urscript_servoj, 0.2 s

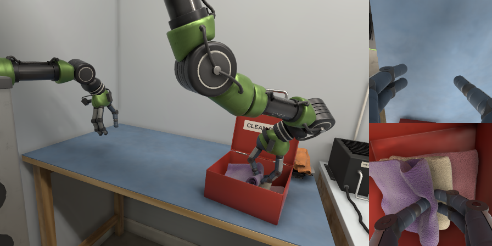R joints 47 17 62 39 -111 55, 420 -460 81, 1 17 -99, -13 -98 -17, 5, tips 0 -9 145, 12 12 146, -12 14 146. L joints -16 -22 114 -10 -47 -148, 401 117 138, 10 -21 -97, 99 14 7, 70, tips 0 44 145, 12 -43 147, -12 -42 146. Torso joints 796. Base. Camera -257 -481 397, 89 38 -25, 41 -91 7
servoj([0.8148, 0.2996, 1.0828, 0.6838, -1.9358, 0.9559]) # right
rq_move(246) # right
set_thumb([0.000, -0.009, 0.145]) # right
set_index([0.012, 0.012, 0.146]) # right
set_middle([-0.012, 0.014, 0.146]) # right
servoj([-0.2835, -0.3864, 1.9887, -0.1784, -0.8196, -2.5757]) # left
rq_move(114) # left
set_thumb([0.000, 0.044, 0.145]) # left
set_index([0.012, -0.043, 0.147]) # left
set_middle([-0.012, -0.042, 0.146]) # left
set_torso([0.796])
set_base([0.000, 0.000, 0.0000])

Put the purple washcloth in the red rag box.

servoj([0.8069, 0.2863, 1.1068, 0.6613, -1.9183, 0.9580]) # right
rq_move(218) # right
set_thumb([0.000, -0.023, 0.145]) # right
set_index([0.012, 0.022, 0.146]) # right
set_middle([-0.012, 0.022, 0.146]) # right
rq_move(112) # left
set_middle([-0.012, -0.043, 0.146]) # left
set_base([0.000, 0.000, 0.0002])
